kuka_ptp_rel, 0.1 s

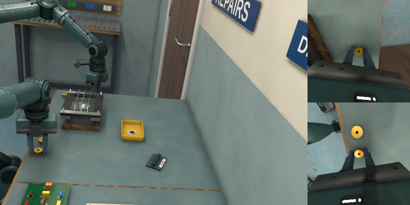R joints 102 65 -119 136 -99 74 -16, 307 -236 16, -1 0 -100, 100 -6 -1, 29. L joints 101 23 -120 80 106 -67 19, 528 131 15, -1 -1 -100, 53 85 -1, 26. Torso joints 315. Base. Camera 358 -1065 623, 31 84 -45, 95 -28 13

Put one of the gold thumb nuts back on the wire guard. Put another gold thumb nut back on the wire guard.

R: GRIP(17.0)
L: GRIP(16.9)
